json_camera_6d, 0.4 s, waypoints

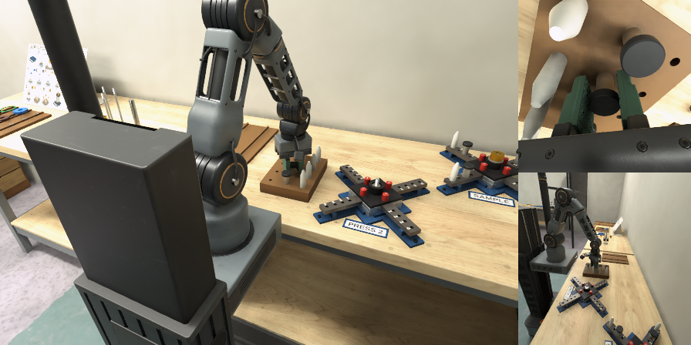R 100 -16 1024, 4 84 54, -97 16 -19, 27. Base. Camera 1465, -5 -84 -54
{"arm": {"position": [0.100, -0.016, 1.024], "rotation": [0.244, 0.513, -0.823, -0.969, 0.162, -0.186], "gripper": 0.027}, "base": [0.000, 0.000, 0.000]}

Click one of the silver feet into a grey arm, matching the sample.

{"arm": {"position": [0.099, -0.051, 1.001], "rotation": [0.244, 0.513, -0.823, -0.969, 0.162, -0.186], "gripper": 0.019}, "base": [0.000, 0.000, 0.000]}
